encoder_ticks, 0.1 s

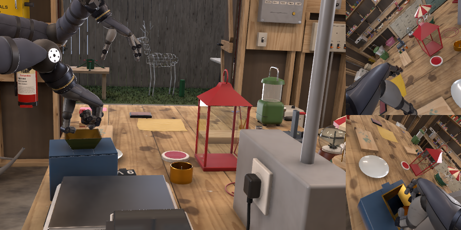R joints 65 71 -74 118 72 -51 12, 491 -245 950, 1 0 -100, 80 60 0, 24, tips 16 20 107, 17 74 108, 6 44 72, -10 41 62, -22 39 57. L joints 77 35 -56 103 52 -97 53, 592 149 1107, 0 0 -100, -100 0 0, 96, tips 15 12 123, 21 -106 124, 4 -106 125, -13 -107 122, -28 -104 102. Torso joints 712. Camera 556 -1194 1224, 16 96 -23, 99 -16 5
2784,2853,1212,3390,2866,1473,2184,24,16,20,107,17,74,108,6,44,72,-10,41,62,-22,39,57,2923,2446,1410,3215,2636,939,2648,96,15,12,123,21,-106,124,4,-106,125,-13,-107,122,-28,-104,102,712

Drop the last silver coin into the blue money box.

2805,2868,1230,3398,2903,1447,2168,34,15,13,110,15,80,111,6,44,74,-10,41,63,-22,40,58,2923,2446,1410,3216,2636,938,2648,96,15,12,123,21,-106,124,4,-106,125,-13,-107,122,-28,-104,102,712
